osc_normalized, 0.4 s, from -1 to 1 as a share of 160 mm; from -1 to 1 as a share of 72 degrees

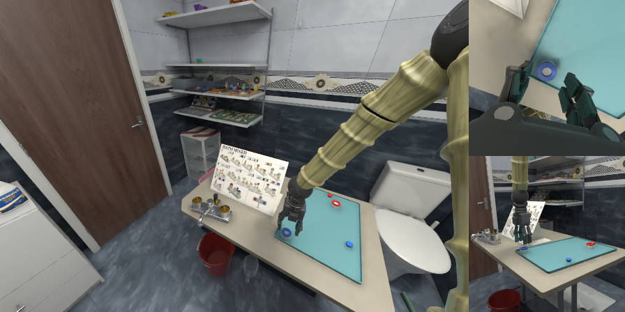R 579 -243 79, 1 0 -100, -37 -93 -1, 60. Base. Camera 140 -1 703, 86 0 -51, 0 -100 0

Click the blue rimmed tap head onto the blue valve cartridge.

[0.004, 0.006, -0.206, 0.000, 0.000, 0.000, -0.08, 0.000, 0.000, 0.000]
